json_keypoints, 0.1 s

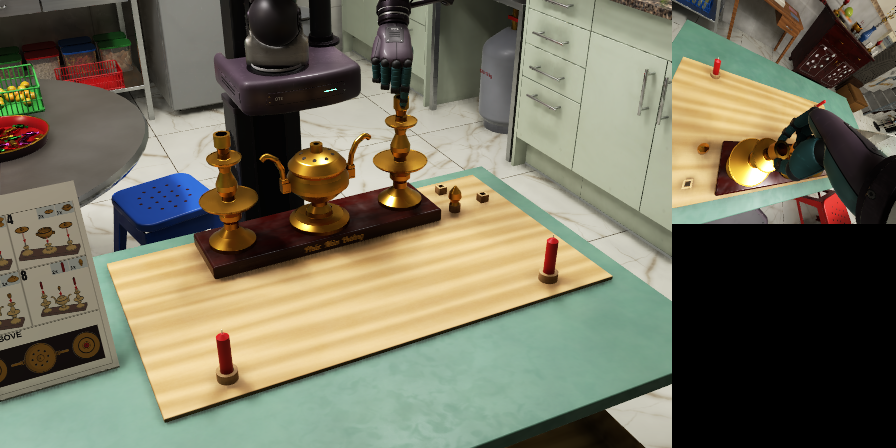R 414 131 261, 0 0 -100, 90 -44 0, 13, tips 12 27 125, 19 64 125, 6 45 69, -10 42 62, -21 40 56. Base. Camera 1680 -517 809, -80 32 -50, 38 92 -3
{"arm": {"points": [413.3, 130.8, 381.4, 398.9, 138.0, 261.3, 428.4, 123.6, 261.4], "thumb": [11.6, 26.8, 124.6], "index": [18.8, 64.4, 125.0], "middle": [6.3, 44.8, 68.9], "ring": [-9.6, 41.9, 62.1], "little": [-21.1, 40.5, 56.2]}, "base": [0.0, 0.0, 0.000]}

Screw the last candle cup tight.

{"arm": {"points": [413.3, 131.5, 381.9, 404.7, 135.9, 261.9, 422.6, 127.1, 261.9], "thumb": [18.1, 34.7, 121.7], "index": [15.9, 58.0, 122.6], "middle": [6.3, 44.7, 68.5], "ring": [-9.7, 41.9, 61.7], "little": [-21.1, 40.5, 55.7]}}
